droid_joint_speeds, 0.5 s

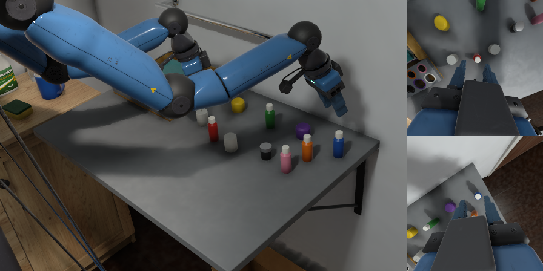R joints 28 35 70 0 -83 -2, 646 -518 158, 34 -18 -92, -44 -90 2, 42. L joints -42 34 74 -1 -93 -2, 533 -184 157, 20 -16 -97, -69 -73 -2, 42. Torso joints 747. Base. Camera -323 -1035 846, 57 59 -57, 65 -75 -12

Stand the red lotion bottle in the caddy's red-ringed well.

[0.02, 0.08, -0.14, 0.02, 0.04, 0.04, 0.52, -0.02, 0.05, -0.08, 0.01, 0.03, 0.07, 0.52, 0.000, 0.000, 0.000, 0.000]
